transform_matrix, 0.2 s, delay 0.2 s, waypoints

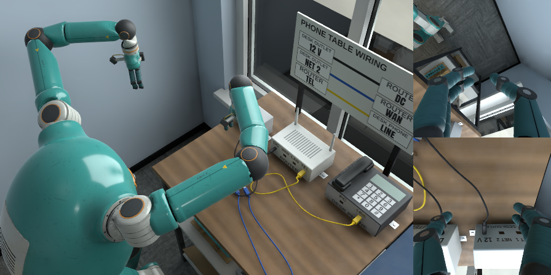R 583 -64 75, 1 1 -100, -4 100 1, 110, tips 0 -64 146, 12 63 147, -12 63 147. L 438 365 134, 0 -1 -100, 56 83 -1, 28, tips 0 23 146, 12 -22 147, -12 -22 146. Base. Camera -48 -783 1175, 37 54 -76, 78 -62 -7
right matrix: -0.999 -0.044 0.009 0.583 -0.043 0.999 0.009 -0.064 -0.009 0.008 -1.000 0.075; gripper: 0.110; thumb: 0.000 -0.064 0.146; index: 0.012 0.063 0.147; middle: -0.012 0.063 0.147
left matrix: -0.826 0.563 0.000 0.438 0.563 0.826 -0.013 0.365 -0.007 -0.011 -1.000 0.134; gripper: 0.028; thumb: 0.000 0.023 0.146; index: 0.012 -0.022 0.147; middle: -0.012 -0.022 0.146
base: 0.000 0.000 0.000

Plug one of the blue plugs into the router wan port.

right matrix: -0.938 -0.346 0.010 0.552 -0.345 0.938 0.011 -0.103 -0.013 0.007 -1.000 0.075; gripper: 0.087; thumb: 0.000 -0.055 0.146; index: 0.012 0.047 0.147; middle: -0.012 0.047 0.147
left matrix: -0.826 0.563 0.000 0.438 0.563 0.826 -0.012 0.364 -0.007 -0.010 -1.000 0.134; thumb: 0.000 0.024 0.146
base: 0.000 -0.001 0.000
